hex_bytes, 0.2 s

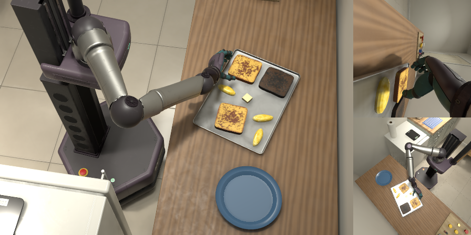R 180 1475 1028, 73 63 25, -27 -6 96, 72, tips 15 3 125, 21 90 125, 4 90 125, -12 90 122, -28 91 108. Base. Camera 2355, -2 88 48, 100 2 0

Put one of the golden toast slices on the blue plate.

8058038098008008004E98008158008007EF8008017E7800800800800800800800800800800
